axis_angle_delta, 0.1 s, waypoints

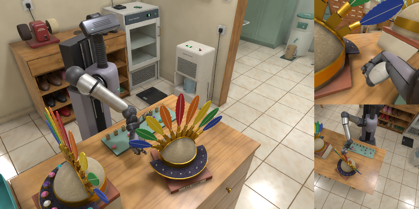R 531 -369 52, 56 8 -83, 12 -99 -1, 0, tips 18 38 68, 14 42 105, 5 37 63, -9 34 56. Base. Camera 892 -985 839, -35 73 -58, 90 43 -1

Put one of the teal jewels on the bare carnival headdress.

position: 1.3 1.9 -3.6; rotation: -0.59 -0.70 -0.40 0.5; thumb: 0.0 0.0 0.0; index: 0.0 -0.1 0.0; middle: 0.0 0.0 0.0; ring: 0.0 0.0 0.0
base: 0.0 -0.1 0.0
